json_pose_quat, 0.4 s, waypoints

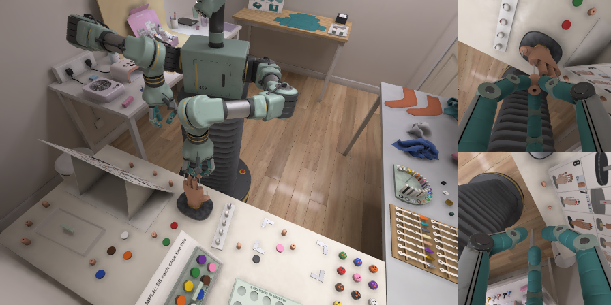R 425 -109 321, -1 0 -100, 32 -95 0, 23, tips 0 -19 146, 17 9 146, -17 10 146. L 567 56 255, 1 -2 -100, 70 -71 2, 13, tips 0 14 147, 12 -7 147, -13 -7 146. Base. Camera 1009 195 844, -68 -7 -73, -16 99 6
{"right": {"position": [0.425, -0.109, 0.321], "rotation": [0.002, 0.987, 0.160, -0.003], "gripper": 0.023, "thumb": [0.000, -0.019, 0.146], "index": [0.017, 0.009, 0.146], "middle": [-0.017, 0.010, 0.146]}, "left": {"position": [0.567, 0.056, 0.255], "rotation": [0.009, 0.926, 0.378, -0.001], "gripper": 0.013, "thumb": [0.000, 0.014, 0.147], "index": [0.012, -0.007, 0.147], "middle": [-0.013, -0.007, 0.146]}, "base": [0.000, 0.000, 0.000]}

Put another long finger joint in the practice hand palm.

{"right": {"index": [0.016, 0.010, 0.146]}, "left": {"position": [0.567, 0.056, 0.246], "gripper": 0.000, "thumb": [0.000, 0.005, 0.142], "index": [0.002, -0.001, 0.141], "middle": [-0.002, 0.000, 0.140]}}
